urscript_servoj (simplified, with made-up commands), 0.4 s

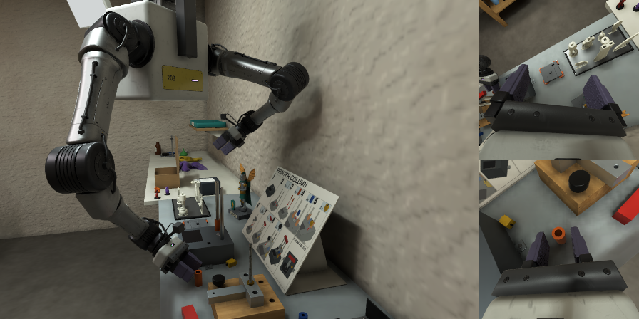R joints 23 36 -117 89 -54 -72 -51, 239 -187 43, 83 18 -53, 21 -98 0, 40. L joints 78 -14 144 141 -90 -59 65, 57 278 322, -65 -40 -64, -20 91 -37, 94. Torso joints 700. Camera 725 -807 505, -46 87 -18, 88 47 0
right: servoj([0.4075, 0.6199, -2.0486, 1.5457, -0.9470, -1.2549, -0.8891])
right: rq_move(148)
left: servoj([1.3696, -0.2484, 2.5207, 2.4549, -1.5737, -1.0373, 1.1387])
left: rq_move(0)
set_torso([0.700])

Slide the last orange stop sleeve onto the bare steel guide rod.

right: servoj([0.4072, 0.5800, -2.0322, 1.4593, -0.9352, -1.2113, -0.8562])
